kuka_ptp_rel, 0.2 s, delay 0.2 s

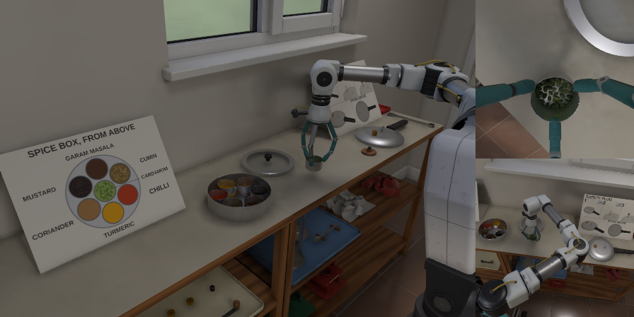R joints 94 53 -87 94 -91 92 -71, 556 -238 74, 0 0 -100, 38 -93 0, 52, tips 0 -33 199, 28 16 199, -28 17 199. Torso joints 277. Base. Camera -109 709 656, 66 -59 -46, -66 -75 0

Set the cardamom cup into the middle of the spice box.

PTP_REL {A1 0.24, A2 -5.62, A3 0.46, A4 -2.06, A5 0.09, A6 0.54, A7 -1.88}
GRIP(37.5)
